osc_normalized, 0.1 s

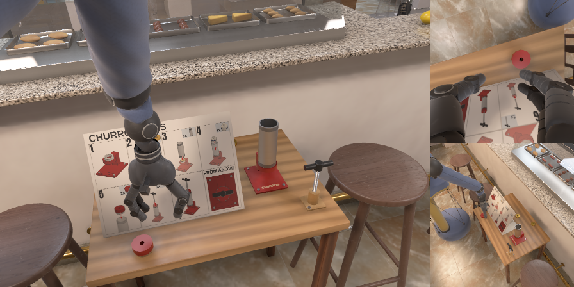R 282 -718 123, 0 0 -100, 45 90 0, 67, tips 0 -46 177, 15 44 178, -15 44 178. Base. Camera -351 -673 758, 78 -25 -57, -34 -94 -5

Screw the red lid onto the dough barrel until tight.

[-0.001, 0.125, -0.068, 0.000, 0.004, 0.054, 0.11, 0.000, 0.000, 0.000, 0.000, 0.000, 0.000, 0.000, 0.000, 0.000, 0.000, 0.000, 0.000]
